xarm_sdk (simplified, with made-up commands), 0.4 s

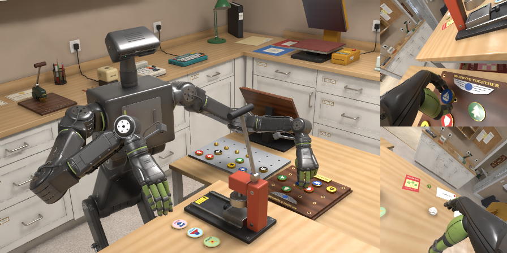R 505 -203 1114, 0 0 -100, 100 0 0, 96, tips 15 -12 123, 21 106 124, 4 106 125, -13 107 122, -28 104 102. L 456 482 884, -1 -1 -100, -83 55 0, 32, tips 15 -21 124, 24 -69 126, 6 -67 125, -10 -43 56, -22 -42 51. Base. Camera 1467 -764 1822, -75 53 -40, 59 80 -4
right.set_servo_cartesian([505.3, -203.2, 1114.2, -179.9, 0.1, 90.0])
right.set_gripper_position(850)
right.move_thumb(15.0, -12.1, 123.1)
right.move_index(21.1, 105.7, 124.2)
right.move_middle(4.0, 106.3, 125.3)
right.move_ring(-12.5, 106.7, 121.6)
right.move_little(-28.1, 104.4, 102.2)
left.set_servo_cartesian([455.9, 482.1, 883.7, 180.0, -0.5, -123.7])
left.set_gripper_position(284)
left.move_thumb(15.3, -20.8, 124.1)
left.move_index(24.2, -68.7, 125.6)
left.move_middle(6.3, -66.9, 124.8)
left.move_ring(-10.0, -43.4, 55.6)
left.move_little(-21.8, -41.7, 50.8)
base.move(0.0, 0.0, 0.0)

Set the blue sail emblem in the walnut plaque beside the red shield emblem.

right.set_servo_cartesian([505.0, -203.2, 1114.3, -179.9, 0.0, 90.0])
right.move_thumb(14.9, -12.0, 123.1)
left.set_servo_cartesian([457.1, 484.0, 858.3, 180.0, -0.5, -123.7])
left.set_gripper_position(153)
left.move_thumb(15.3, -35.8, 121.1)
left.move_index(22.8, -59.9, 123.6)
left.move_middle(6.2, -61.1, 122.8)
left.move_ring(-10.2, -43.7, 55.4)
left.move_little(-21.3, -41.7, 50.8)
